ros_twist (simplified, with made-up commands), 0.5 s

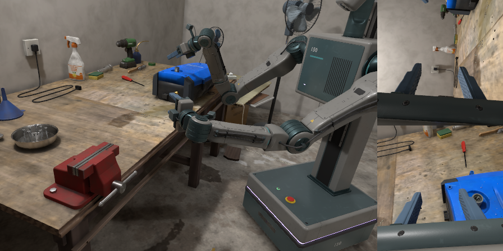R 621 -516 838, 48 -70 -53, -82 -57 0, 60. L 770 -96 742, 8 -100 4, 2 -4 -100, 60. Camera 1094 790 1087, -37 -83 -41, -92 38 8

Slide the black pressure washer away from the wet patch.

right_twist: {linear: {x: 0.030, y: 0.038, z: 0.016}, angular: {x: -0.06, y: -0.06, z: 0.00}}
right_gripper: {position: 0.060}
left_twist: {linear: {x: 0.000, y: 0.000, z: 0.000}, angular: {x: 0.00, y: 0.00, z: 0.00}}
left_gripper: {position: 0.060}
